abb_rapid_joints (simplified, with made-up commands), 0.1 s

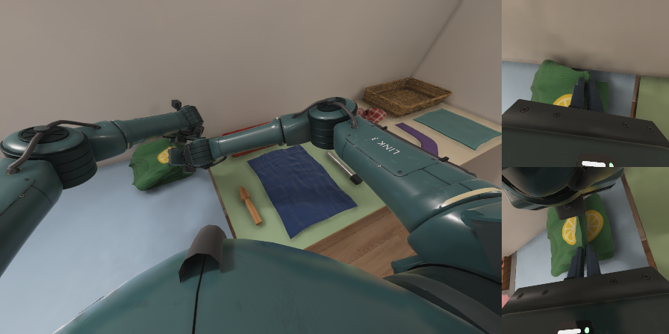R joints 83 5 -107 81 -143 39 -75, 557 140 85, 59 49 -64, 22 -86 -46, 7. L joints 84 7 -108 50 -130 76 62, 687 174 85, 51 51 -70, 23 -86 -46, 7. Torso joints 382. Base. Head -12 48. Camera 106 -16 508, 65 -14 -74, -21 -98 0
T_ROB_R: MoveAbsJ [83.2,4.9,-107.1,81.4,-142.8,39.2,-74.9], v10, fine, tool0;
T_ROB_R: g_MoveTo 6.6;
T_ROB_L: MoveAbsJ [84.0,7.1,-107.6,50.0,-130.3,76.1,62.0], v10, fine, tool0;
T_ROB_L: g_MoveTo 6.8;
Set_torso [382.0];
Set_base [0.0,0.0,0.0];
Set_head [-12.1,48.1];

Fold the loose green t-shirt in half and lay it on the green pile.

T_ROB_R: MoveAbsJ [82.4,5.9,-107.5,81.1,-143.6,38.1,-75.0], v80, fine, tool0;
T_ROB_R: g_MoveTo 6.3;
T_ROB_L: MoveAbsJ [82.8,4.6,-107.7,46.3,-130.4,75.0,61.4], v150, fine, tool0;
T_ROB_L: g_MoveTo 5.7;
Set_base [0.0,-0.1,0.0];
